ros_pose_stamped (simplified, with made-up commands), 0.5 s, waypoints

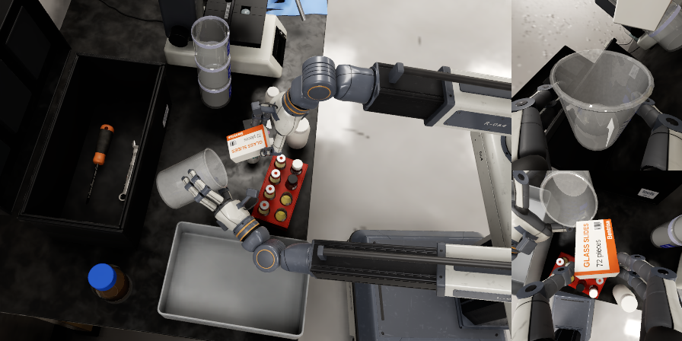R 674 -185 1070, 40 3 -92, 17 -98 4, 55, tips 0 -36 145, 12 36 146, -12 36 147. L 818 -107 1008, 68 -73 9, -33 -42 -84, 91, tips 0 58 145, 12 -51 146, -12 -50 146. Camera 711 331 2033, -2 -41 -91, -100 -1 3
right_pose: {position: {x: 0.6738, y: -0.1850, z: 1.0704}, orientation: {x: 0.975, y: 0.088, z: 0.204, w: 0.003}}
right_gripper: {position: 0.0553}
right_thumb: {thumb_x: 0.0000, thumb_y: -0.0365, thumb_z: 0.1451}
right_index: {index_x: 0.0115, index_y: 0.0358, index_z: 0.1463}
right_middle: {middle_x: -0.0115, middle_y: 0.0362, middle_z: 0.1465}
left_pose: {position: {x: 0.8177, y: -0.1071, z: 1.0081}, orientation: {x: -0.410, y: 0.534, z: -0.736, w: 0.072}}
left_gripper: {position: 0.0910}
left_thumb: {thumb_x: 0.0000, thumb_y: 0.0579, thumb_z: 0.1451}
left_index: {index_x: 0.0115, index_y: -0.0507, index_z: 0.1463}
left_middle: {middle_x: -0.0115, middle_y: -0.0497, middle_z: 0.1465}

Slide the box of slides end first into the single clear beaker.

right_pose: {position: {x: 0.6944, y: -0.1434, z: 1.0795}, orientation: {x: 0.980, y: 0.118, z: 0.158, w: -0.014}}
right_gripper: {position: 0.0404}
right_thumb: {thumb_x: 0.0000, thumb_y: -0.0260, thumb_z: 0.1433}
right_index: {index_x: 0.0115, index_y: 0.0276, index_z: 0.1453}
right_middle: {middle_x: -0.0115, middle_y: 0.0278, middle_z: 0.1455}
left_pose: {position: {x: 0.8172, y: -0.1073, z: 1.0078}, orientation: {x: -0.410, y: 0.534, z: -0.736, w: 0.073}}
left_gripper: {position: 0.0767}
left_thumb: {thumb_x: 0.0000, thumb_y: 0.0475, thumb_z: 0.1460}
left_index: {index_x: 0.0115, index_y: -0.0401, index_z: 0.1463}
left_middle: {middle_x: -0.0115, middle_y: -0.0400, middle_z: 0.1465}
